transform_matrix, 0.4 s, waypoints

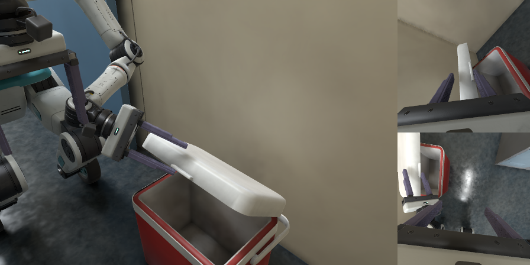R 505 -55 643, 0 0 -100, 0 -100 0, 128. L 577 185 488, 79 49 -38, -1 -61 -79, 59. Camera 1034 -186 940, -60 59 -54, 70 71 -1
right matrix: 1.000 -0.003 0.000 0.505 -0.003 -1.000 0.001 -0.055 0.000 -0.001 -1.000 0.643; gripper: 0.128
left matrix: 0.618 -0.005 0.786 0.577 -0.625 -0.610 0.488 0.185 0.477 -0.793 -0.380 0.488; gripper: 0.059

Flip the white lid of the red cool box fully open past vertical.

right matrix: 1.000 -0.003 0.001 0.505 -0.003 -1.000 0.001 -0.055 0.001 -0.001 -1.000 0.643
left matrix: 0.703 0.121 0.701 0.580 -0.400 -0.747 0.531 0.238 0.588 -0.653 -0.477 0.525; gripper: 0.015
